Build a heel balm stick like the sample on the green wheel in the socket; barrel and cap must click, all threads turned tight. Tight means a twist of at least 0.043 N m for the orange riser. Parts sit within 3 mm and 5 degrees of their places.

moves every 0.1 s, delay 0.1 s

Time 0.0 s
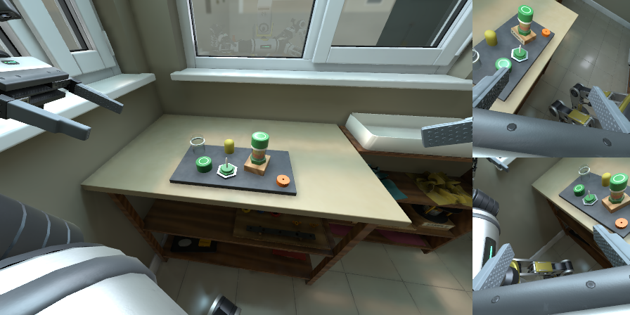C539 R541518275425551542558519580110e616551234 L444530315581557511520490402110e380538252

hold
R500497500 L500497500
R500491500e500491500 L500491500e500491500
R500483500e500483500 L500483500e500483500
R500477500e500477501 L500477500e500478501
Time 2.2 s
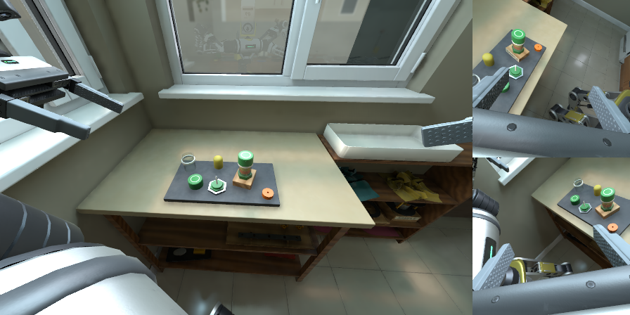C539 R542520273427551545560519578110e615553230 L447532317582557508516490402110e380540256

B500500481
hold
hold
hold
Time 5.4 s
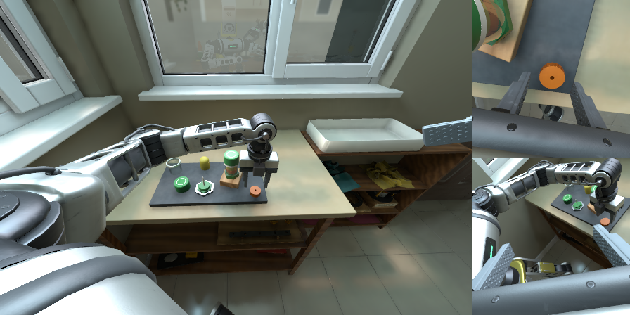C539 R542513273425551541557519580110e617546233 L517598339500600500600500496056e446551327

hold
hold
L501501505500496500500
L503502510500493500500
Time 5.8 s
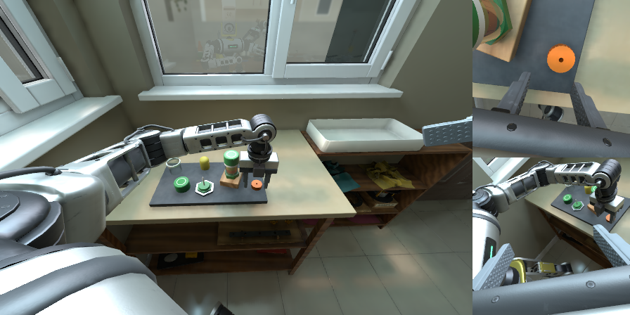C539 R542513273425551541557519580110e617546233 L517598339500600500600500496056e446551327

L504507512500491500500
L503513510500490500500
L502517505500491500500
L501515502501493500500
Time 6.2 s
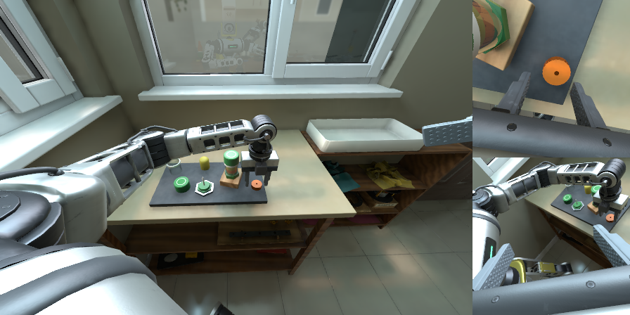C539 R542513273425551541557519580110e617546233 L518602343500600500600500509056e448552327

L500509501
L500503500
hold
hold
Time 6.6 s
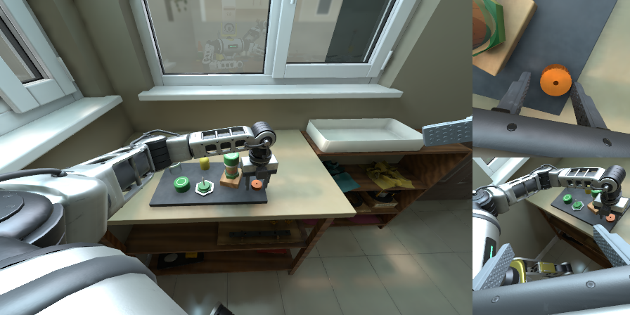C539 R542513273425551541557519580110e617546233 L518606344500600500599500515056e448554326

L500491500
L500485501
L501490505500500499500
L502501507499500499500
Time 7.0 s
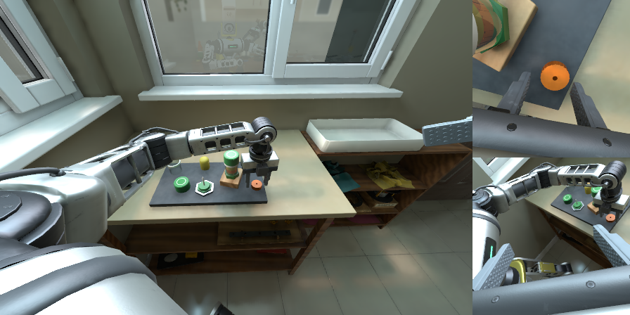C539 R542513273425551541557519580110e617546233 L518602344500600501599500515056e448553327

L502509505
L501513501
L500510500
L500504500
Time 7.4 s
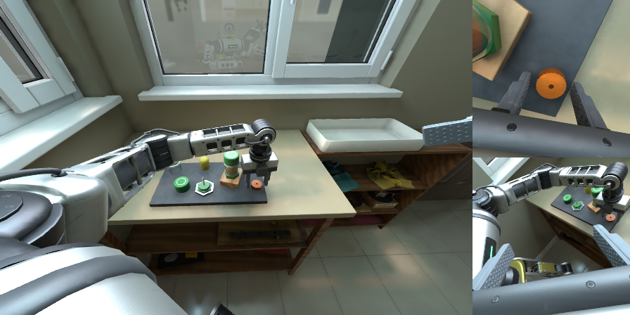C539 R542513273425551541557519580110e617546233 L519606346501600500599499515056e449554326

hold
hold
L500500500500500500479
hold
hold
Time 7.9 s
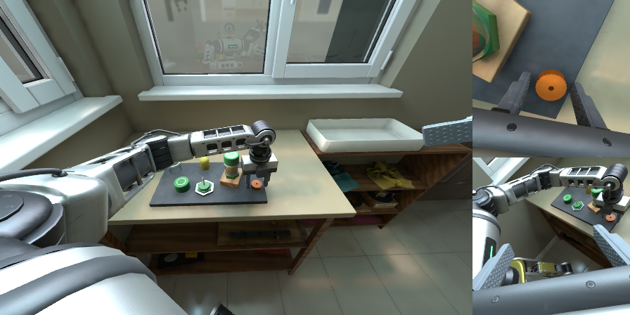C539 R542513273425551541557519580110e617546233 L519606346501600500599499515041e449554326

hold
L500494500
L500484500
L500473500
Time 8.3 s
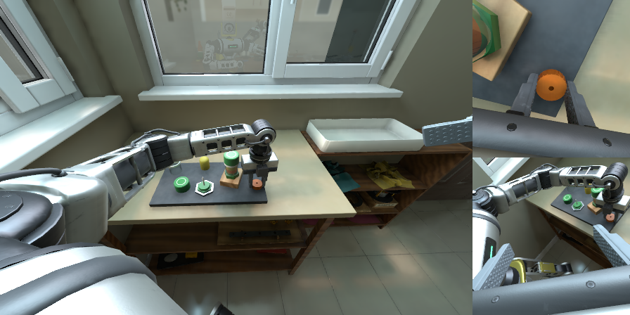C539 R542513273425551541557519580110e617546233 L519604346501600500599499515037e449554327

L500463500
L499456500
L497453500500499500500e500475507
L488456500500497500500e490466507
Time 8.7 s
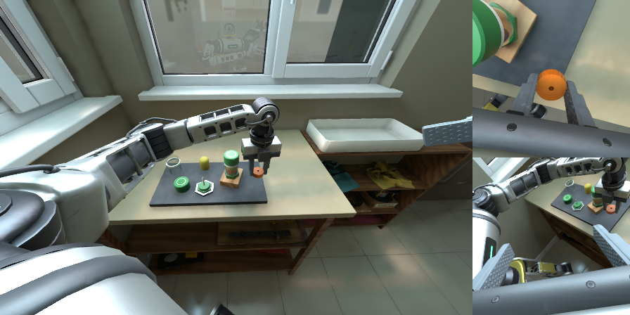C539 R542513273425551541557519580110e617546233 L519588346501600500599499515037e449548329

L475462499500494501500e477466504
L463474498500490501500e464474498
L456488497500488500500e458484493
L452497497499487500500
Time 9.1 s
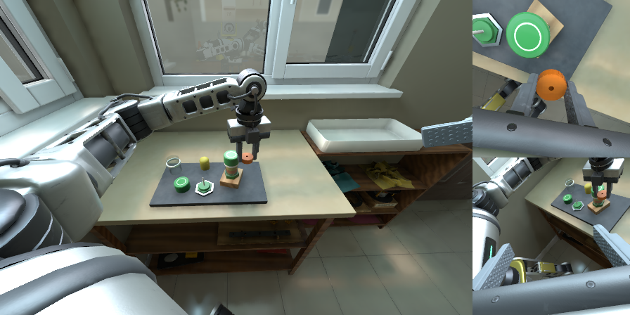C539 R542513273425551541557519580110e617546233 L504573345500600501596499529037e435533329

L450500497499487500500
L451501497500487500500
L451502497500487501500
L456508498500488501500
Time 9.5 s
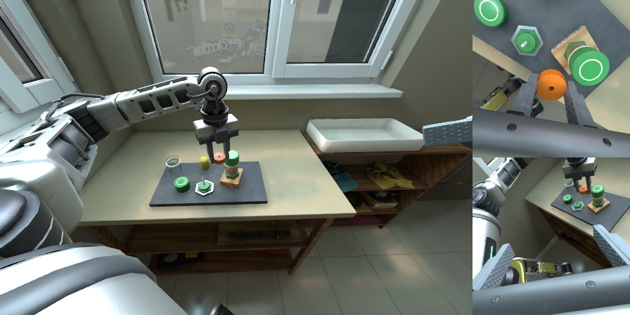C539 R542513273425551541557519580110e617546233 L485573343501600501589499545037e419532322

L466519499500491501500
L479525499499494500500
L491525499
L498518500
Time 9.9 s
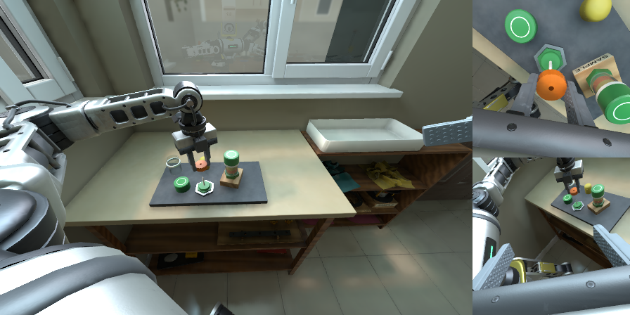C539 R542513273425551541557519580110e617546233 L472583342500600500583500556037e406533313

hold
hold
hold
hold
L501509500
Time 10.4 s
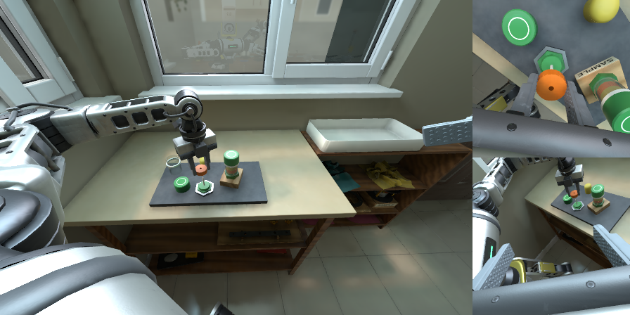C539 R542513273425551541557519580110e617546233 L472585343500600500583500556037e406533313

L501517500
L500517500501500501500
L500514500
L500514500500500500500
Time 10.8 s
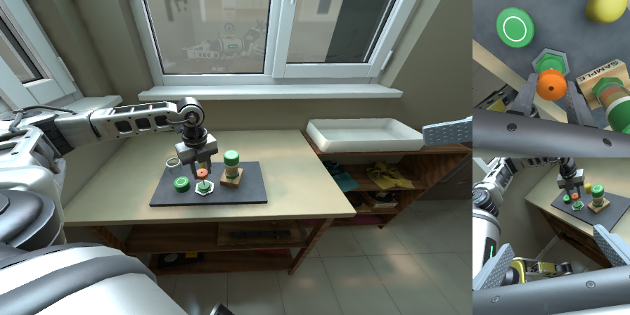C539 R542513273425551541557519580110e617546233 L472590343500600500583500556037e406534313

L500517500
L500515500
L500511500500502500500
L500505500500509500500
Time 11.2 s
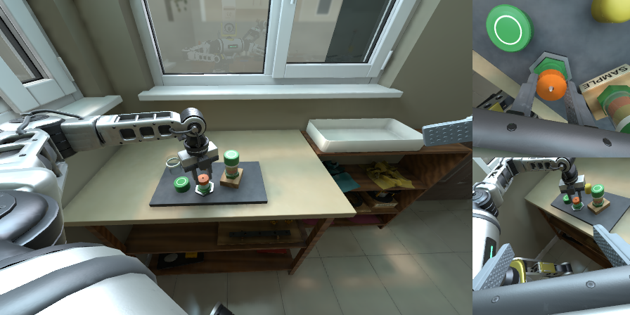C539 R542513273425551541557519580110e617546233 L472597342500600500583500556037e406536313

L500501500500519500500
L500501500500535500500
L500501500500548500500
L500501500500554500500e501496501
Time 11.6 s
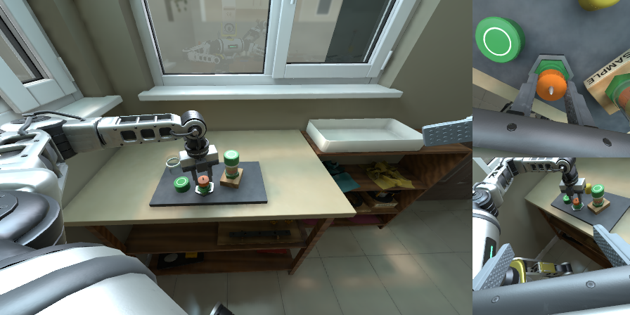C539 R542513273425551541557519580110e617546233 L472598343500600500598500519037e406536313

L500501500500555500500
L500501500500555500500
L500501500500554500500
L500501500500554500500
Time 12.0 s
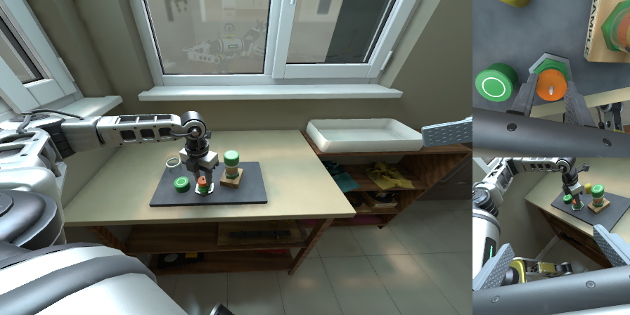C539 R542513273425551541557519580110e617546233 L472598343500600501580500441037e406536313

L500501500500554500500
L500501500500554501500
L500501500500555501500
L500501500500555500500
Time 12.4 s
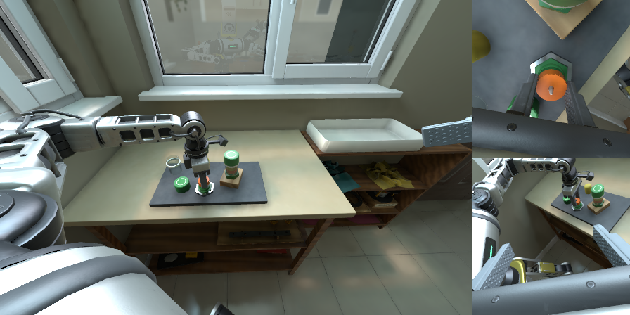C539 R542513273425551541557519580110e617546233 L472598343500600501522501402037e406536313

L500501500500554500500
L500501500500554501500e500496501
L500501500500554501500
L500501500499554500500
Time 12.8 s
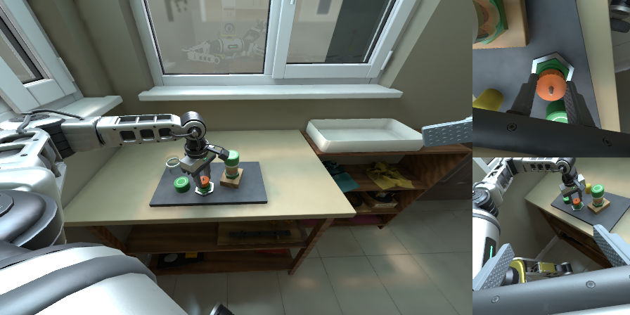C539 R542513273425551541557519580110e617546233 L472598343500600501435500424037e406535313

L500501500499555500500
L500501500500555500500
L500501500500554500500
L500501500500554500500
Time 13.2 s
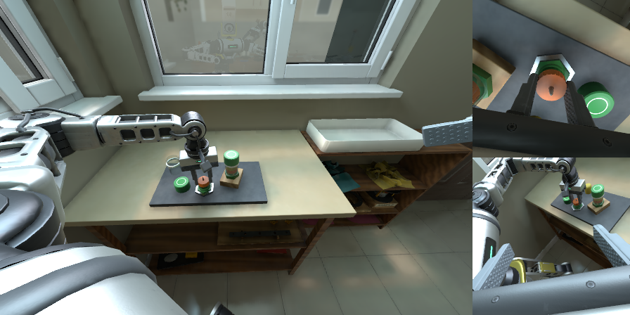C539 R542513273425551541557519580110e617546233 L472599343500600500400500497037e406535313

L500501500500554501500
L500501500500554501500
L500501500500551500500
L500501500500532500500
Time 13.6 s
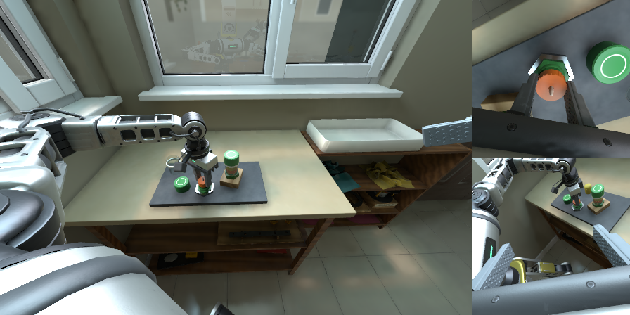C539 R542513273425551541557519580110e617546233 L472599343500600500429500571037e406535313

hold
hold
L500500500500500500500
hold
hold
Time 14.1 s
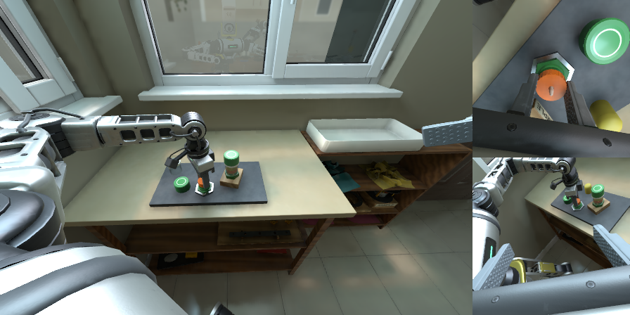C539 R542513273425551541557519580110e617546233 L472599342500600500444500583037e406535313

L500500500500483500510e501497501
L500500500500465500500
L500500501500454500500
L500500500500449500500
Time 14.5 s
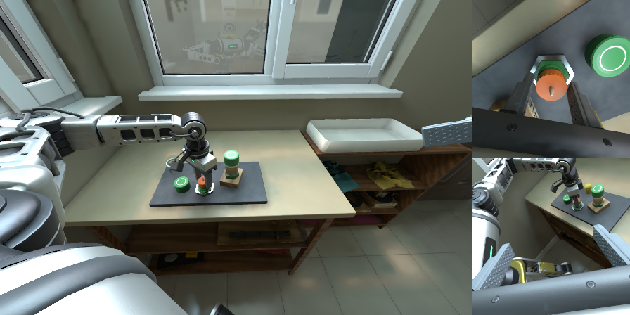C539 R542513273425551541557519580110e617546233 L472599343500600500414500551047e406535313

L500500500500446500500
L500500500500445500500
L500500500500445500500
L500501500500445500500
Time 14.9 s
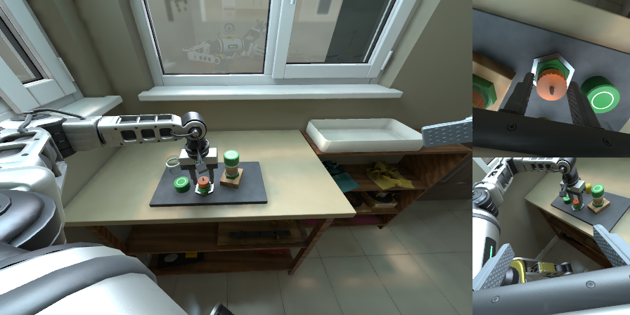C539 R542513273425551541557519580110e617546233 L472599343500600500404500471047e407535313

L500500500501445500500e499497500
L500500500501445500500
L500500500500445499500
L500500500500445499500
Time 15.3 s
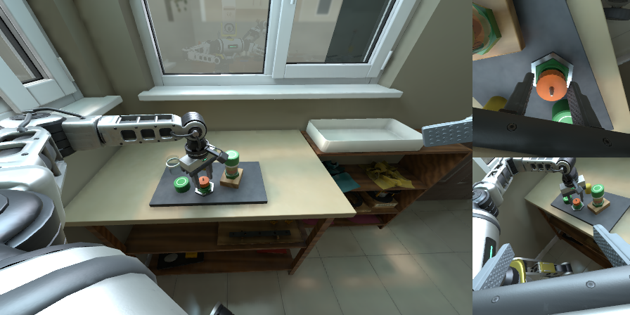C539 R542513273425551541557519580110e617546233 L472599342500600500457500410047e406535313

L500500500500445500500
L500500500500445500500
L500500500500445500500
L499500500500446500500
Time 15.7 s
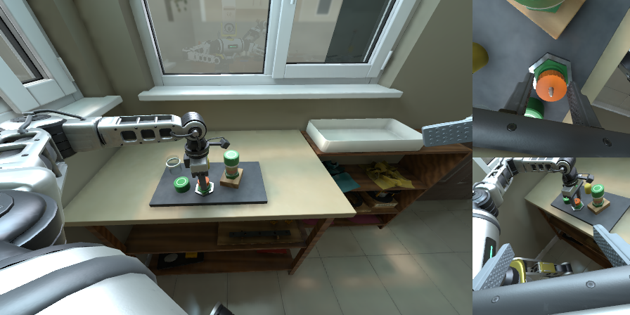C539 R542513273425551541557519580110e617546233 L472599343500600500539500408047e406536313

L500500500500446500500
L500500500501445500500
L500500500501445500500e500499500
L500500500500445500500
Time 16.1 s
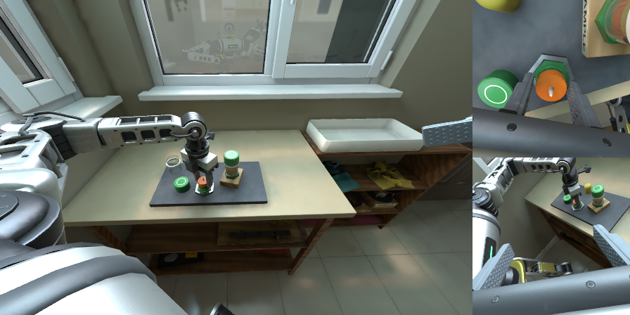C539 R542513273425551541557519580110e617546233 L472599342500600501590501456047e406537313

L500500500500445500500
L500500500500445500500
L500500500500445499500
L500500500500445499500e500498500
